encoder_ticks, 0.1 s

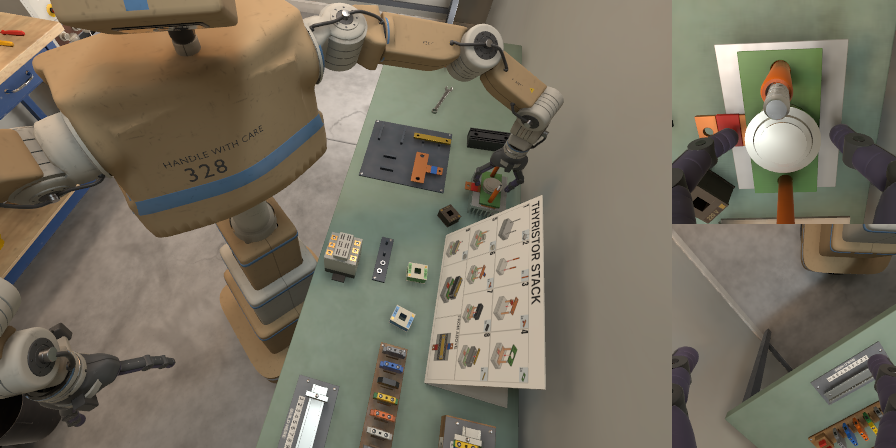R joints -31 140 24 127 -50 22 69, 314 -352 290, 0 0 -100, 0 100 0, 126, tips 0 -74 146, 0 74 147. L joints 72 65 -109 45 -58 18 -65, 305 651 65, 0 -1 -100, 78 63 -1, 70, tips 0 43 146, 0 -43 147. Torso joints 667. Base. Camera 567 -106 918, -43 29 -86, 57 82 -1
1693,3639,2317,3488,1478,2297,2832,126,0,-74,146,0,74,147,2862,2785,813,2557,1384,2258,1311,70,0,43,146,0,-43,147,667,0,0,2048

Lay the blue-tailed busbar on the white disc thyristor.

1693,3639,2317,3488,1478,2297,2832,126,0,-74,146,0,74,147,2873,2791,813,2564,1374,2253,1309,70,0,44,146,0,-43,147,667,0,0,2048
